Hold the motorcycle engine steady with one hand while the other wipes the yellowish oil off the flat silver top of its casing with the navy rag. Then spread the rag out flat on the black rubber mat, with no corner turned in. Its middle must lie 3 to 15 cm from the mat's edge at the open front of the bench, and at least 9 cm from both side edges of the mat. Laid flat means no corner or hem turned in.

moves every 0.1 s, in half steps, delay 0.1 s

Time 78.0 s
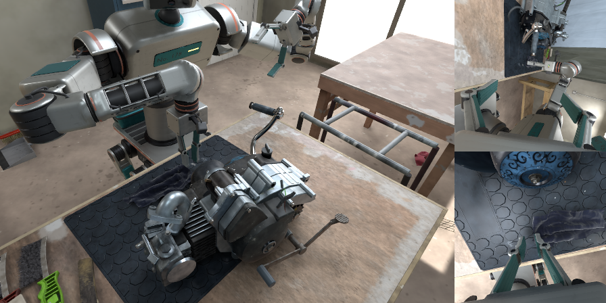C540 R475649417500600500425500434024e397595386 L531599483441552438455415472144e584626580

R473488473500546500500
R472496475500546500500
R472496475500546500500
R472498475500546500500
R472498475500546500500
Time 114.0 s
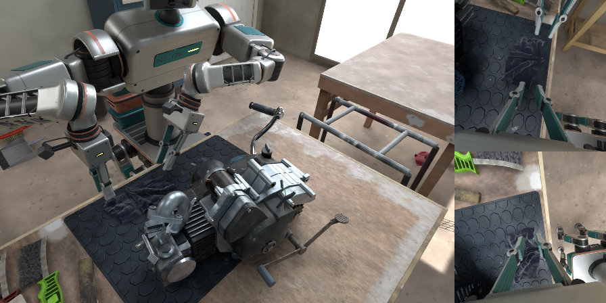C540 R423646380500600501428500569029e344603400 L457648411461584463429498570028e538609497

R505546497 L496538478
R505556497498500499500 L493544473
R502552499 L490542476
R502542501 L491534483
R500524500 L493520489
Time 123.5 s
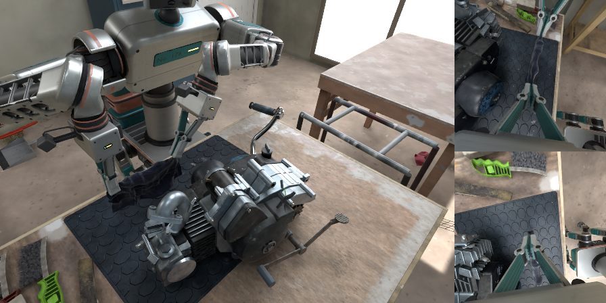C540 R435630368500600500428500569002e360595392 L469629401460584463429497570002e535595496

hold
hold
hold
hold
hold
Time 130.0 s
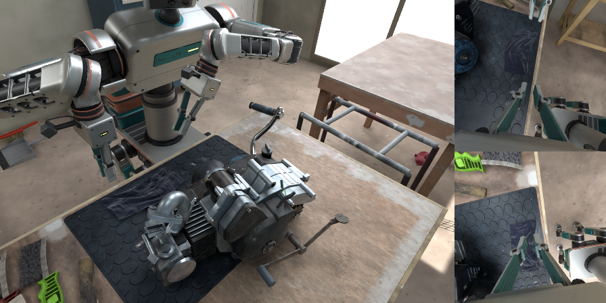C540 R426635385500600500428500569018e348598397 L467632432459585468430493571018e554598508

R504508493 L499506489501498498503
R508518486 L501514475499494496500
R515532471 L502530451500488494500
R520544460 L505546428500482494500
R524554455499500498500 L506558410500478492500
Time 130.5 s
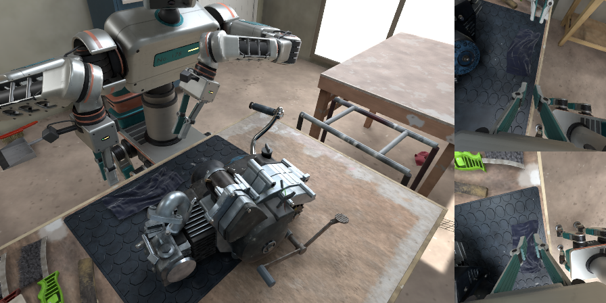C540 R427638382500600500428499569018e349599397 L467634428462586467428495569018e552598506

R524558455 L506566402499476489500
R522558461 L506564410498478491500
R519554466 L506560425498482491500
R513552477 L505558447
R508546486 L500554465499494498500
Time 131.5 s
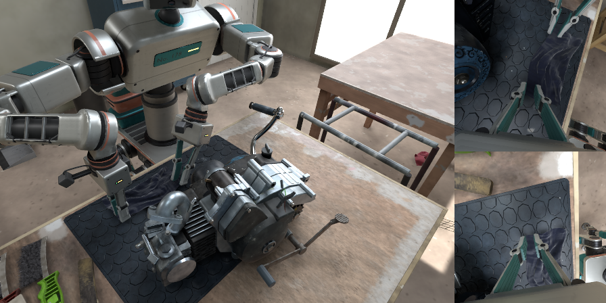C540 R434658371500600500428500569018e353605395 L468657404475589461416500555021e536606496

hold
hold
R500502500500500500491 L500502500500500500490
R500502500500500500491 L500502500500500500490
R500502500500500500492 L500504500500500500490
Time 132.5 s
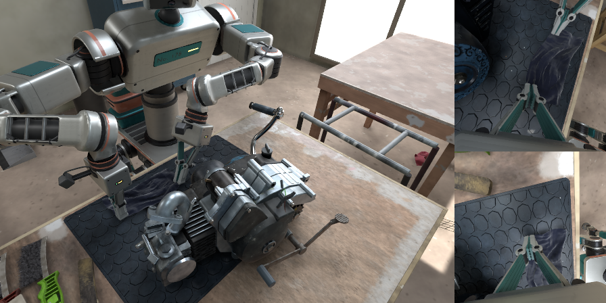C540 R434659371501600500428500569000e353605395 L468658404475589461416500555002e536606496

hold
hold
hold
hold
hold
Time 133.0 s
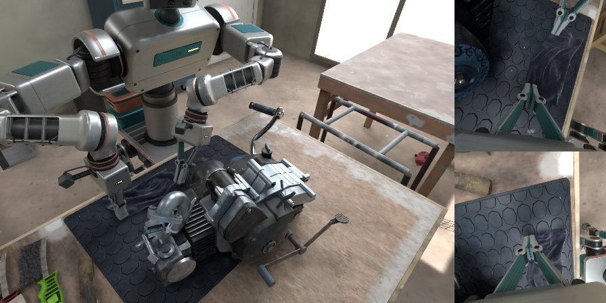C540 R434659371501600500428501569000e353605395 L468658404475589461416500555001e536606496

hold
hold
hold
hold
hold
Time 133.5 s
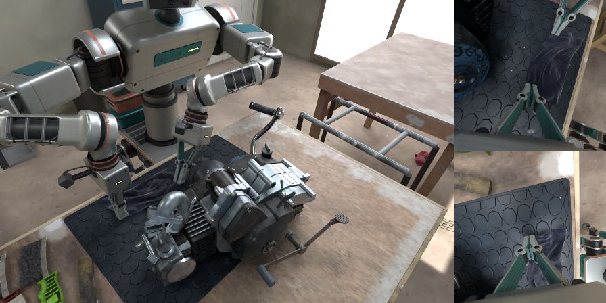C540 R434659371501600500428501569000e353605395 L468658404475589461416500555001e536606496

hold
hold
hold
hold
hold
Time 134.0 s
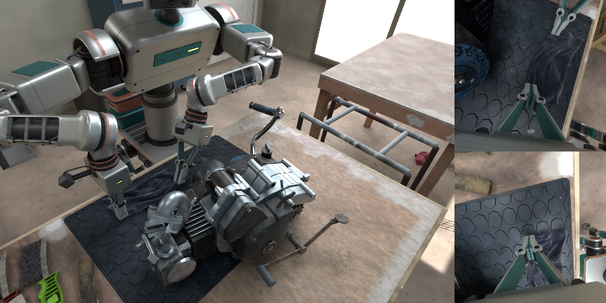C540 R434659371501600500428501569000e353605395 L468658404475589461416500555001e536606496

hold
hold
hold
hold
hold
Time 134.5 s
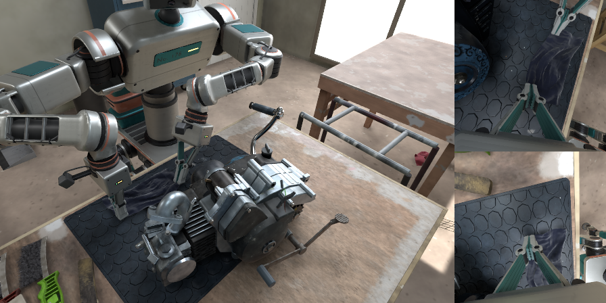C540 R434659371501600500428501569000e353605395 L468658404475589461416500555001e536606496

hold
hold
hold
hold
hold
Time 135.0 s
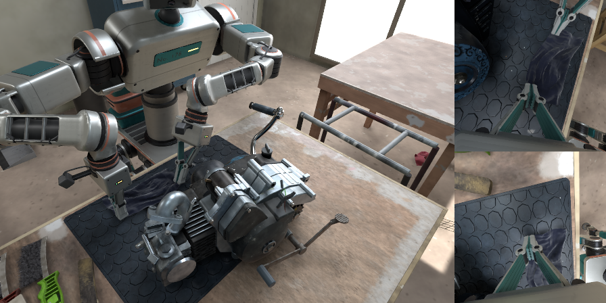C540 R434659371501600500428501569000e353605395 L468658404475589461416500555001e536606496

hold
hold
hold
hold
hold
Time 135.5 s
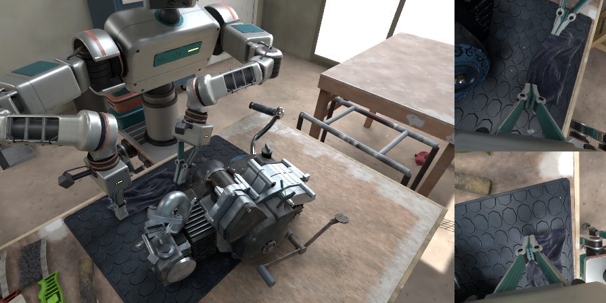C540 R434659371501600500428501569000e353605395 L468658404475589461416500555001e536606496

hold
hold
hold
hold
hold
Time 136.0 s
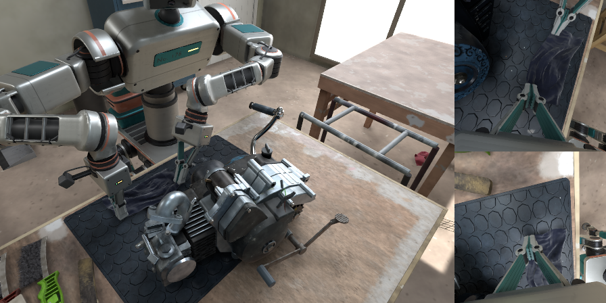C540 R434659371501600500428501569000e353605395 L468658404475589461416500555001e536606496

hold
hold
hold
hold
hold
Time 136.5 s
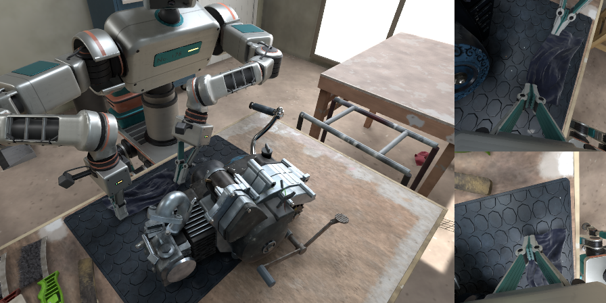C540 R434659371501600500428501569000e353605395 L468658404475589461416500555001e536606496

hold
hold
hold
hold
R500496500 L500496500
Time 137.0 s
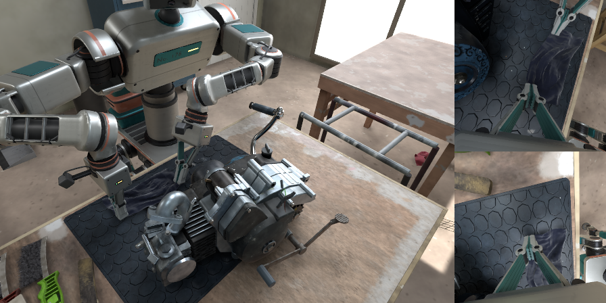C540 R434659371501600500428501569000e353605395 L468658404475589461416500555001e536606496

R500488500 L500488500
R500478500 L500478500
R500470500 L500470500
R500472500 L500472500
L500482500
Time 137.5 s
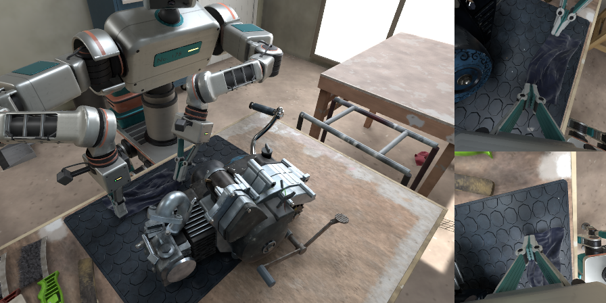C540 R434655371501600500428501569000e353604395 L468655404475589461416500555001e536604496

hold
hold
hold
hold
hold
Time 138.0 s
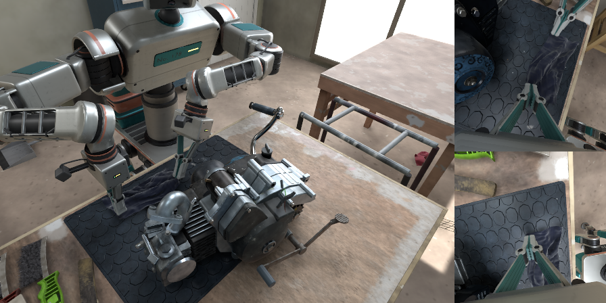C540 R434653371501600500428501569000e354603394 L468652404475589461416500555001e536603496

R500500500
L500500500
hold
hold
hold
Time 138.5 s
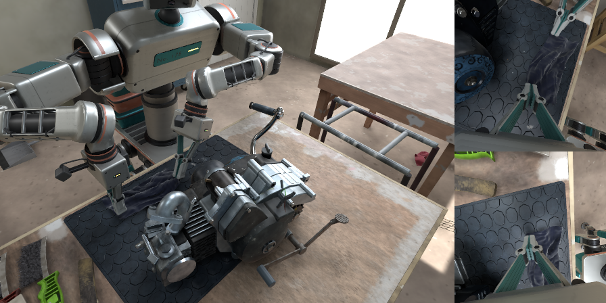C540 R434653371501600500428501569000e354603394 L468652404475589461416500555001e536603496

hold
hold
hold
hold
hold
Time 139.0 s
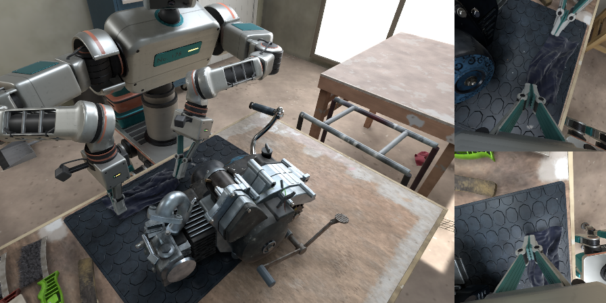C540 R434653371501600500428501569000e354603394 L468652404475589461416500555001e536603496

hold
hold
hold
hold
hold
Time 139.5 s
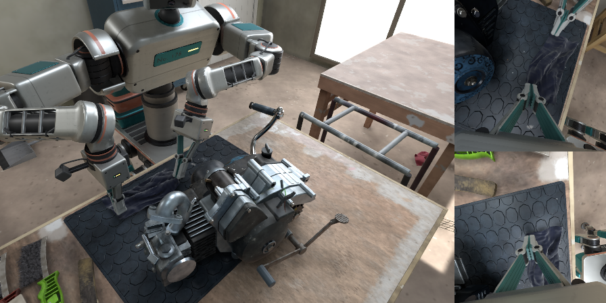C540 R434653371501600500428501569000e354603394 L468652404475589461416500555001e536603496

hold
hold
hold
hold
hold
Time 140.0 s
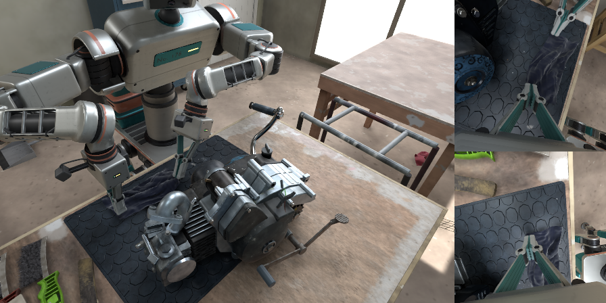C540 R434653371501600500428501569000e354603394 L468652404475589461416500555001e536603496

hold
hold
hold
hold
hold
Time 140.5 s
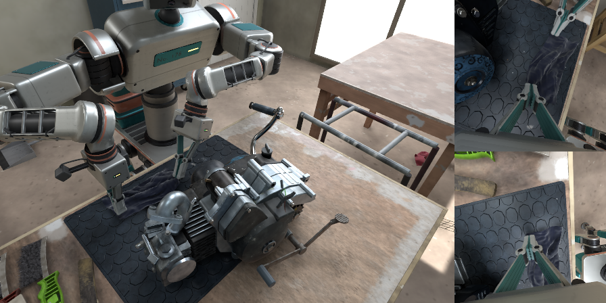C540 R434653371501600500428501569000e354603394 L468652404475589461416500555001e536603496

hold
hold
hold
hold
hold
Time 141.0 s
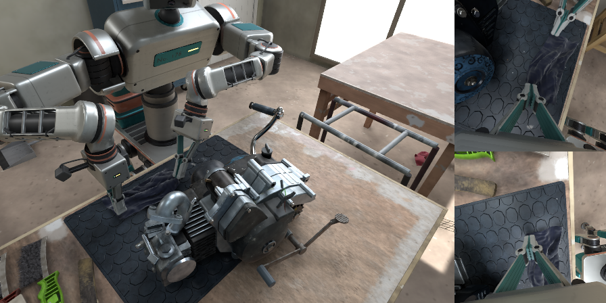C540 R434653371501600500428501569000e354603394 L468652404475589461416500555001e536603496

hold
hold
hold
hold
hold
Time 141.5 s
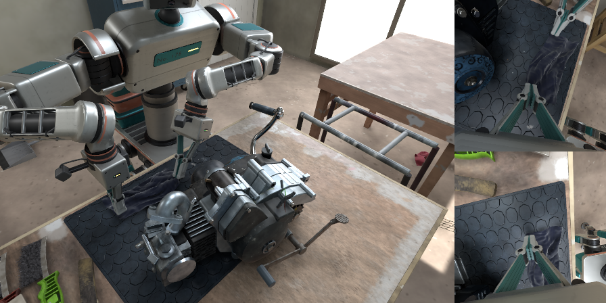C540 R434653371501600500428501569000e354603394 L468652404475589461416500555001e536603496

hold
hold
hold
hold
hold
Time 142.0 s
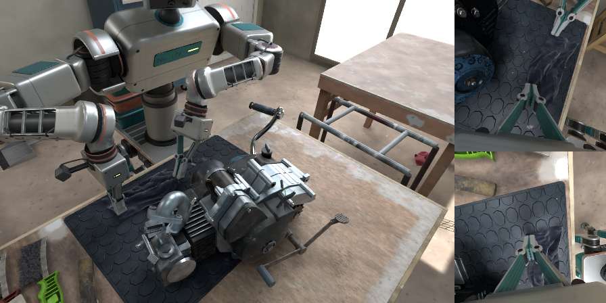C540 R434653371501600500428501569000e354603394 L468652404475589461416500555001e536603496

hold
hold
hold
hold
hold
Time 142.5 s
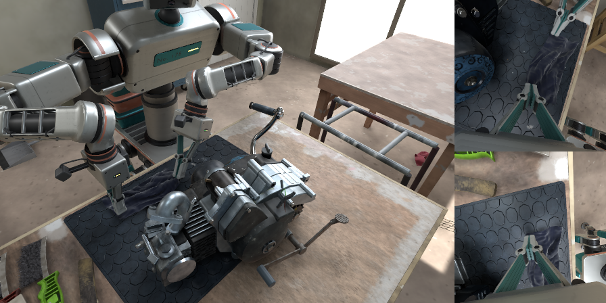C540 R434653371501600500428501569000e354603394 L468652404475589461416500555001e536603496

hold
hold
hold
hold
hold
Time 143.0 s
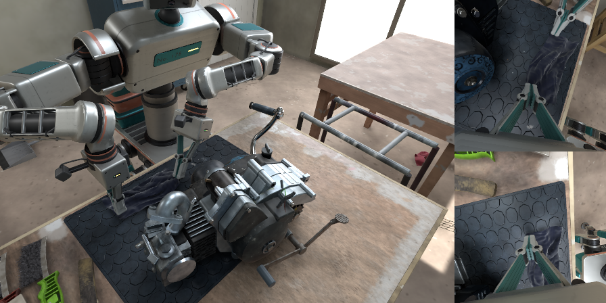C540 R434653371501600500428501569000e354603394 L468652404475589461416500555001e536603496

hold
hold
hold
hold
hold
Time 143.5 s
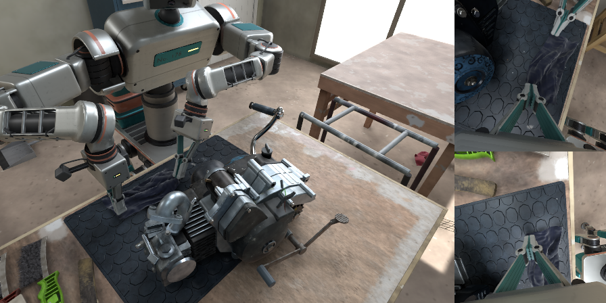C540 R434653371501600500428501569000e354603394 L468652404475589461416500555001e536603496

hold
hold
hold
hold
hold
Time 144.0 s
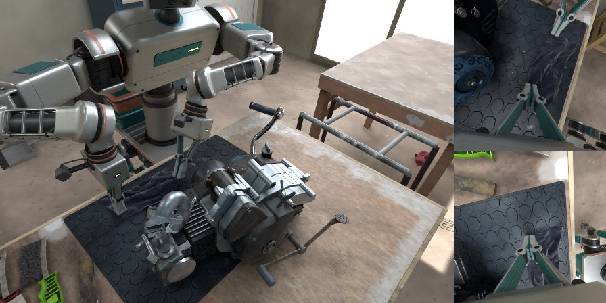C540 R434653371501600500428501569000e354603394 L468652404475589461416500555001e536603496

hold
hold
hold
hold
hold
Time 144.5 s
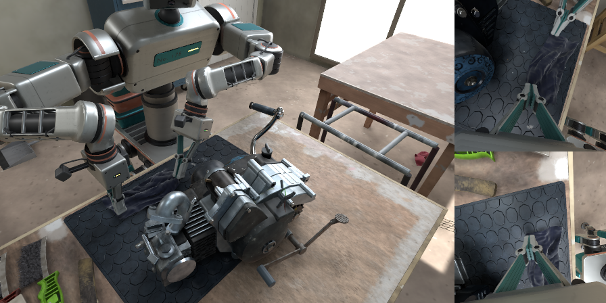C540 R434653371501600500428501569000e354603394 L468652404475589461416500555001e536603496

hold
hold
hold
hold
hold
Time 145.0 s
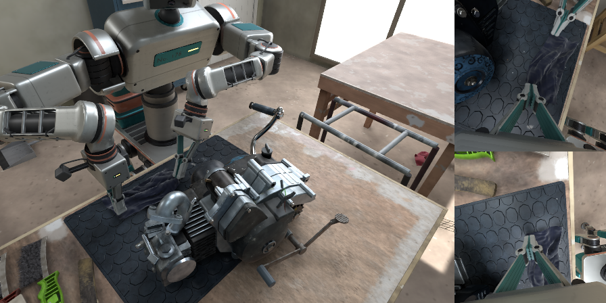C540 R434653371501600500428501569000e354603394 L468652404475589461416500555001e536603496

hold
hold
hold
hold
hold
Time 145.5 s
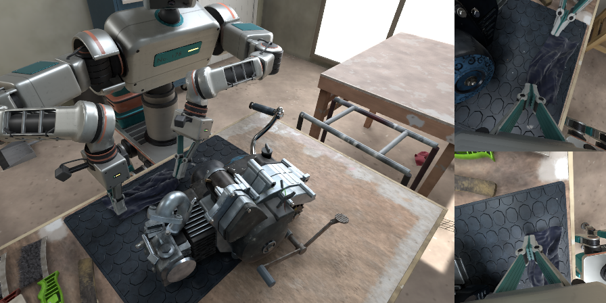C540 R434653371501600500428501569000e354603394 L468652404475589461416500555001e536603496

hold
hold
hold
hold
hold
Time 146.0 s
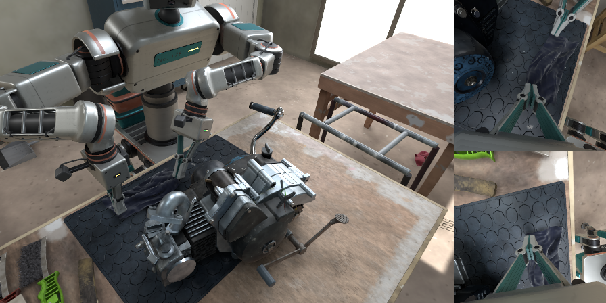C540 R434653371501600500428501569000e354603394 L468652404475589461416500555001e536603496

hold
hold
hold
hold
hold
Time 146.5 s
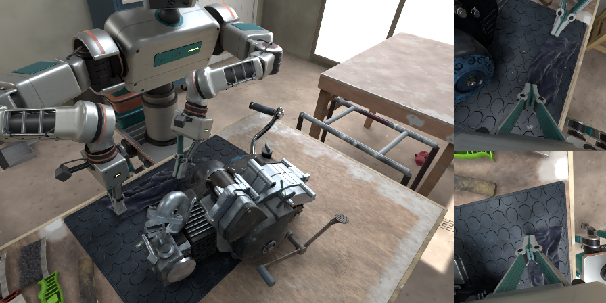C540 R434653371501600500428501569000e354603394 L468652404475589461416500555001e536603496

hold
hold
R500500500500500500525
hold
hold
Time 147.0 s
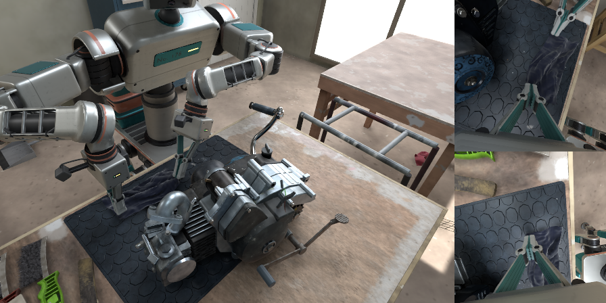C540 R434653371501600500428501569000e354603394 L468652404475589461416500555001e536603496

hold
hold
hold
hold
R498506501
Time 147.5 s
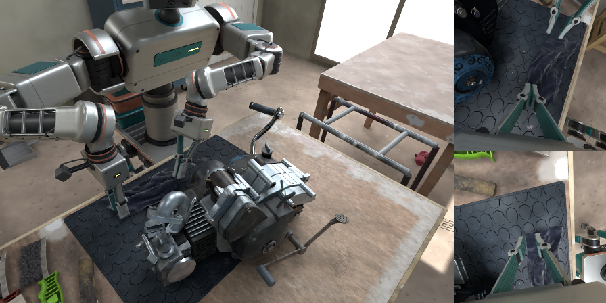C540 R434653371501600500428501569025e354603394 L468652404475589461416500555001e536603496

R493516504499500502500
R493526504
R495530503
R498522501
R499512502
